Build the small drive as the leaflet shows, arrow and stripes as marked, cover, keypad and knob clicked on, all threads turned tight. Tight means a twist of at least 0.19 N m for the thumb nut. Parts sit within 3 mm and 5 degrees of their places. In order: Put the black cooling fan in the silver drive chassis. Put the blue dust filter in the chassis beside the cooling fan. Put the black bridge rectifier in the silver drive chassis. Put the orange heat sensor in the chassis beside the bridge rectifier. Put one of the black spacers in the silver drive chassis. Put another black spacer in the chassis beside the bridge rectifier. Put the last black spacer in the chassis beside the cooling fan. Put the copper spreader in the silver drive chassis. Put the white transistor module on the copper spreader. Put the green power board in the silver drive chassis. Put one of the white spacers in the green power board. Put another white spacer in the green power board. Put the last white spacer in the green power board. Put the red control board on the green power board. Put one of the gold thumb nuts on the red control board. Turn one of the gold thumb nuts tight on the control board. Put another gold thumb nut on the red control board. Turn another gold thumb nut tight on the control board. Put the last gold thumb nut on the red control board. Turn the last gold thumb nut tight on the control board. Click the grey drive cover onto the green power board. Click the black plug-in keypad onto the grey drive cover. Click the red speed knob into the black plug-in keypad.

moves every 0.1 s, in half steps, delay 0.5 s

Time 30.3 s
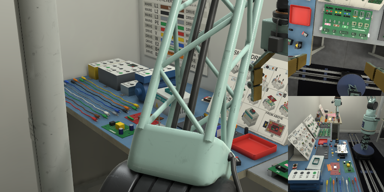C520 R591612524500600500557500418176e551450444

hold
B500502500
B500506500
B500512500
B500519500
B500526500
B500532500
B500537501
B500542501
B501547500
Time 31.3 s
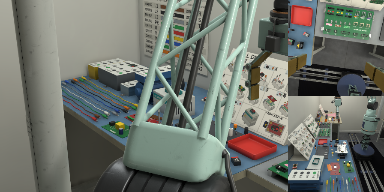C520 R589612526500600500557500418176e550450446

B501552500
B500556500
B500559501
B500562501
B501564501
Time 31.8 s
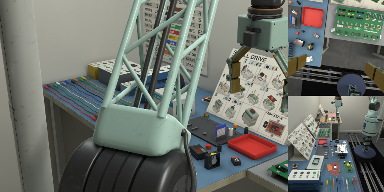C520 R577612543500600500557500418176e539450461

B501566500
B500567500
B500568501
B501569501
B501569500
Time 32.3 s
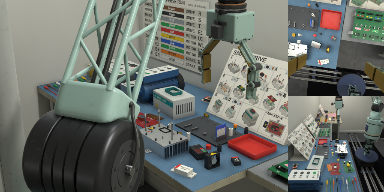C520 R557612572500600500557500418176e517450492

B500567500
B501565501
B501563501
B500560501
B501557500
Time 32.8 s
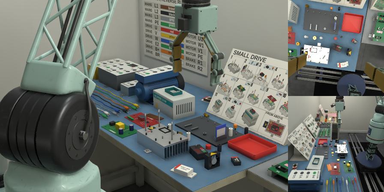C520 R538612600500600500557500418176e500450517

B501553500
B500549500
B500544501
B501539501
B501534500
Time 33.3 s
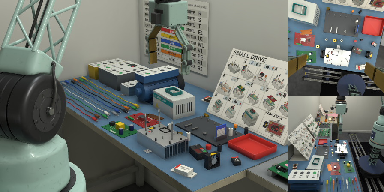C520 R517612629500600500558500418176e480450546

B500528500
B500522500
B500516500
B500510500
hold
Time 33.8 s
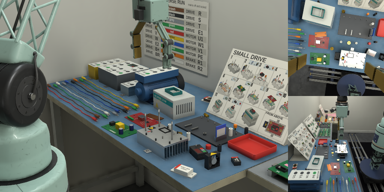C520 R503612650500600500558500418176e465450568

hold
hold
hold
R502500499
R507498489500494500500
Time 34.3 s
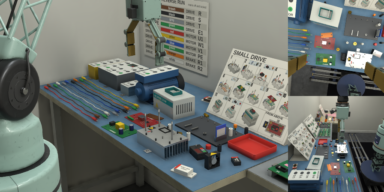C520 R498612657500600500558500418176e459450577

R515498477500488500460
R530494455500476500460
R546492434500464500460
R562490411500454500500
R571494398499448498460
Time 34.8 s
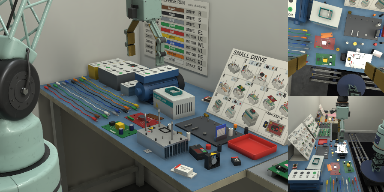C520 R498612657500600500558500419176e459450577

R574514391497444500460
R575538390497442500460
R575570390496442498460
R575588390497442497460
R575596390497442497460
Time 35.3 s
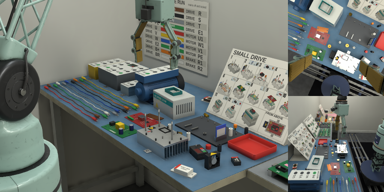C520 R512610637500600501584501446136e465444564

R575596390497444497469
R575596390496444495500
R572598392496444495500
R562598405496450495500
R552594421496460495500
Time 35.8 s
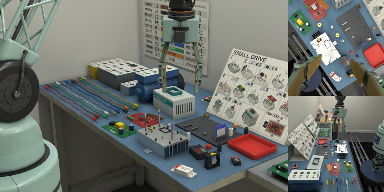C520 R533629607498600502600502500083e485449557

R537574447496472495500
R523550468497484497500
R510526487497492497500
hold
hold
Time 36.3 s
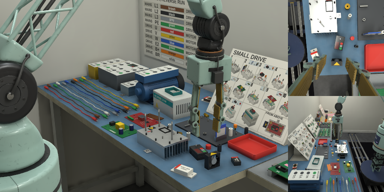C520 R550652582498600501590501543067e506460552

hold
R502514499499502498500
R502526499499504498500
R501534502
R500530500
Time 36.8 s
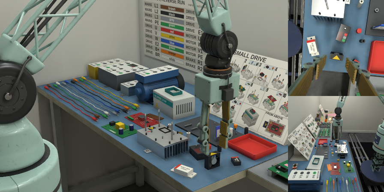C520 R554662576499600500585500553067e516468552

R500520500
R500510500
R500502500
hold
hold
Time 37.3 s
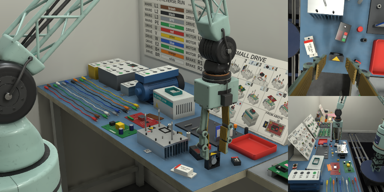C520 R554667576500600500586500552067e518472554

R500500500500500500476
hold
hold
hold
hold
hold
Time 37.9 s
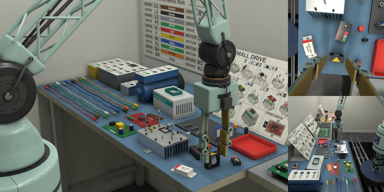C520 R554669576500600500585500552067e520474555

R500500500500500500492
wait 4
R497460505500508500500
R489418512500518500500
R478396523500532500500
R469406535500546500500
R460412543500558503500
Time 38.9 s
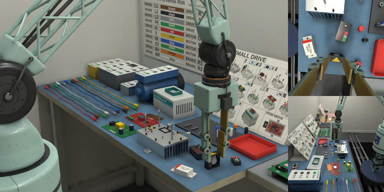C520 R554669576500600500585500552049e520474555

R457414545500564503500
R458430550500566503500
R455448552501568504500
R455468552503568503500
R455484550501570502500
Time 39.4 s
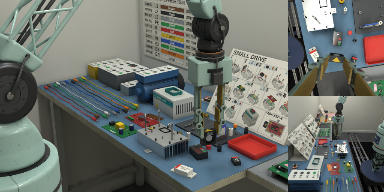C520 R549648582501600500597499525049e506460551

R455496550501568502500
R456498551501568502500
R458498550503568503500
R457500548503568503500
R454500548503568500500
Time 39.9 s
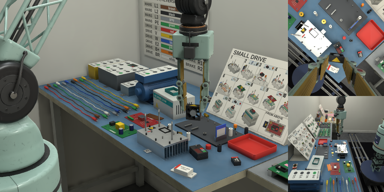C520 R537632595501600499592499462049e489449552

R455500550503568500500
R457502548501568502500
R457504548503566503500
R455504550501568502500
R457504548503568500500
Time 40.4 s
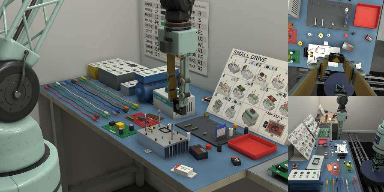C520 R525632609500600499550499413049e482449560

R458506550503568500500
R457504548501568502500
R455504550501568502500
R456506551503566500500
R463516543503558500500
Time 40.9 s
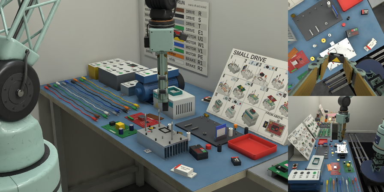C520 R512633623501600499480499402049e473451570

R471534531504546502500
R482558520504530502500
R492578509501514502500
R497580503501504502500
R500562500
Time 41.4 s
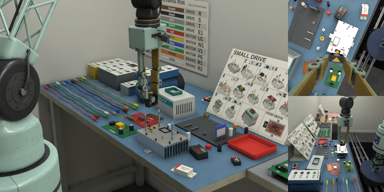C520 R501634636501600499430500429049e467453577

R500532497
hold
R499500498
hold
hold
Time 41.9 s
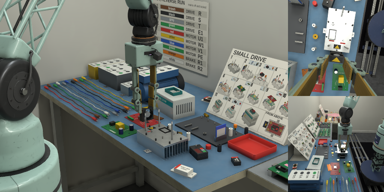C520 R497652639499600499417499444049e470463589

R501514502
R500536500
R500540500
R500524500
R500510500
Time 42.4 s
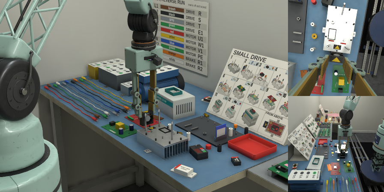C520 R497655639500600500418500443049e471466591

R500510500
R500510500
R500508500
R500506500
hold
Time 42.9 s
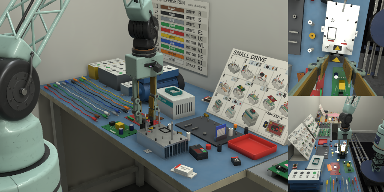C520 R497661639500600500418499443049e473470594

hold
R500502500
R500516500
R500530500
R500526500
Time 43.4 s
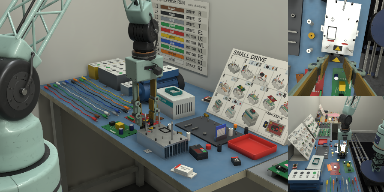C520 R497664639500600500418500443049e474472596

R500514500
hold
hold
R500502500500500500510
R500502500500500500507
hold
